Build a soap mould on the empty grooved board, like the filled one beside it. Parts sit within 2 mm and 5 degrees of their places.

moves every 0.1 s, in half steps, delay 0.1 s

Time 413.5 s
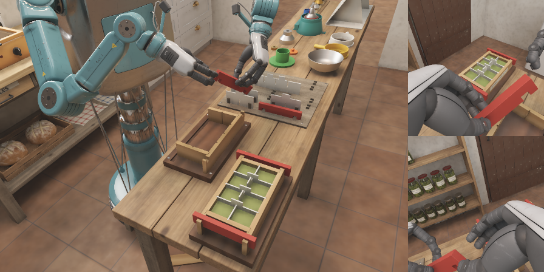C540 R495602436565562545543519412028t515525625i524568626m506568625e395613429 L517616450438577483455483588008t515466624i524443625m506443625e538564551

R515516511
R515516511
R517516510
R515514511
R510510508
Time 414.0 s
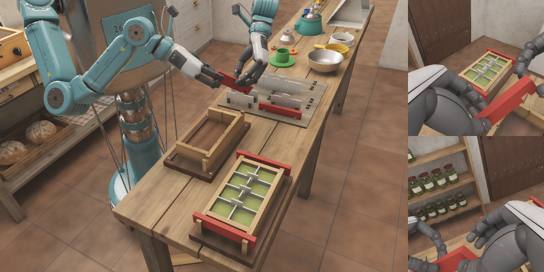C540 R500606439565562545543519412028t515525625i524568626m506568625e398614432 L517616450438577483455483588008t515466624i524443625m507443625e538564551

R505504503
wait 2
Rt500506500i500494500m500495500
hold
Rt500506500i500494500m500495500
Rt500506500i500494500m500495500
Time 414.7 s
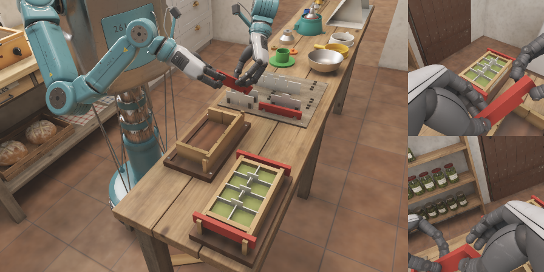C540 R500606440565562545543519412021t515529625i524564626m506565625e399615433 L517616450438577483455483588008t515466624i524443625m507443625e538564551

Rt500505500i500494500m500495500
Rt500505500i500494500m500495500
Rt500502500i500493500m500495500
Rt500501499i500499499m500495500
Rt500506498i499496498m500499499 L500500500
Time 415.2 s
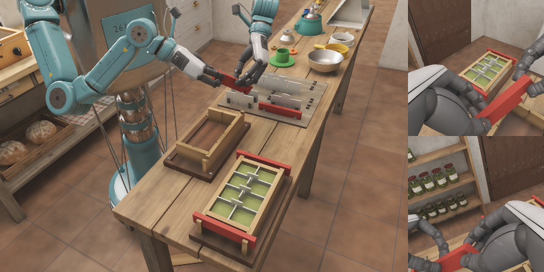C540 R500606440565562545543519412010t515533625i524557626m506559626e399615433 L517616450438577483455483588008t515466624i524443625m507443625e538564551

Rt501514496i498495498m500498498
Rt502520494i498491497m500495497
Rt502520493i498490496m499493496
Ri498489496m499492496
hold
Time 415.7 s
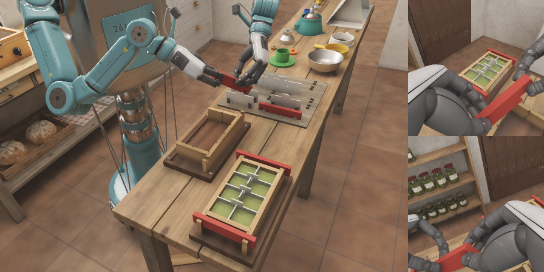C540 R500606440565562545543519412007t515535625i524557626m507558625e399615433 L517616450438577483455483588008t515466624i524443625m507443625e538564551

hold
Lt501495499i499503499m500502499
Lt501500500i500501500m500501500
Lt500501500i500499500m500499500
Lt500501500i500498500m500498500
Lt500502500i500497500m500497500
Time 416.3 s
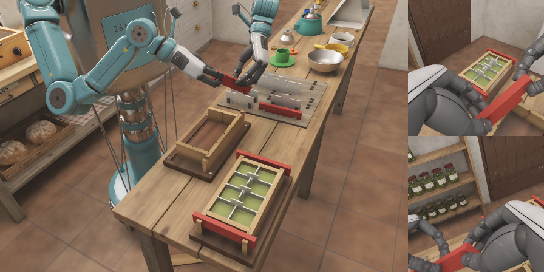C540 R500606440565561545543519412007t515536625i525557626m506558625e399615433 L517616450438577483455483588010t515468625i524443626m507442625e538564551

Lt500502500i500497500m500497500
Lt500506500i500492500m500492500
Lt500504500
hold
hold
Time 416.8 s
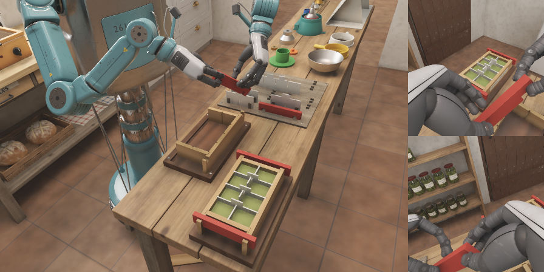C540 R500607440565562545543519412007t515536625i525557626m506558625e399615433 L517616450438577483455483588023t515473625i524435626m507434625e538564551

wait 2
L502496501
L507492502
L515482503
L522472505
L529464507
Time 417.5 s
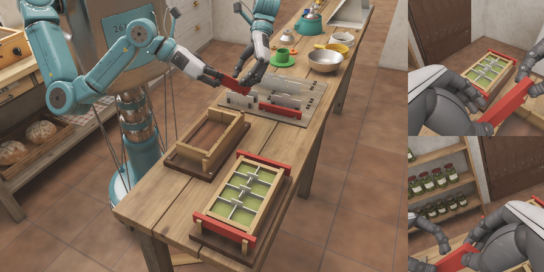C540 R500606440565562545543519412007t515536625i525557626m506558625e399615433 L518615450438577483455483588024t515473625i524433626m507433625e538563552

L535458510
L535456510
L531464509
L518476506
L509490502
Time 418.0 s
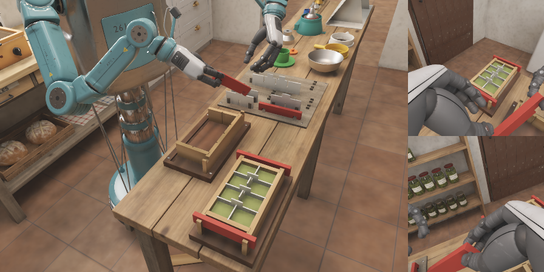C540 R500606440565562545543519412007t515536625i525557626m506558625e399615433 L526604453438577483455483588024t515473625i524433626m507433625e539561555

hold
hold
hold
B497498505
B489491518
B478481535
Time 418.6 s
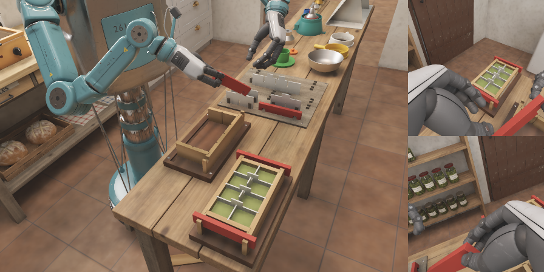C540 R501607440565562545543519412007t515536625i525557626m506558625e399615433 L528603453438577483455483588024t515473625i524433626m507433625e538560556

B469473550
B464468558
R498500500 B464467559
B467470554
Rt503518494i497488496m500493497 B475477542
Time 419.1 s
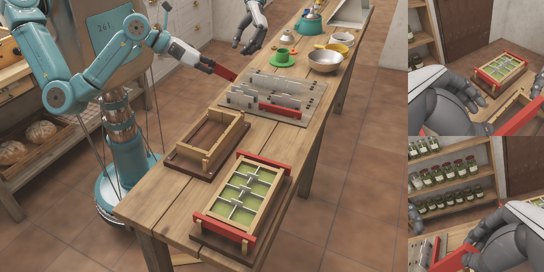C540 R494606460555562556559519421007t515536625i525557626m506558625e396615434 L518603478443577472440484578024t515473625i524433626m507433625e510560580

B485487525
hold
hold
hold
hold
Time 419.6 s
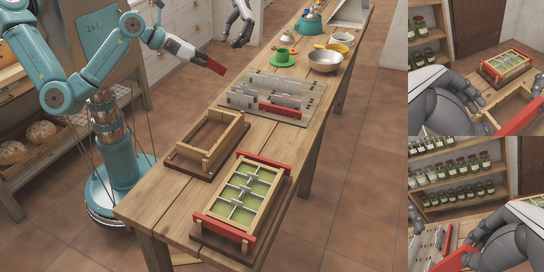C540 R490607468550562561565519427007t515535625i524556626m507558625e394615434 L513603488445577467433483573024t515473625i524433626m507433625e496560589

hold
hold
hold
R487500497498498500500 L492498510500502498500
R472498494496496501500 L480496521499504496500
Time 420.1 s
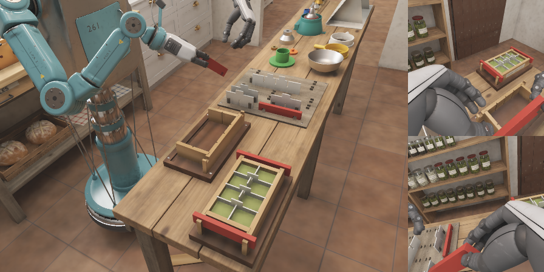C540 R491607468550562561565519426007t515535625i524556626m507558625e394615434 L513603488445577467433483573024t515473625i524433626m507433625e496560589

R454496490492492502500 L469496534501508494500
R441498486490488500500 L459500545502512491500
R427504481484482502500 L448508556503518485500
R417510479479478505500 L439518562502524481500
R419512481475474506500 L440528558501528479500e480502554
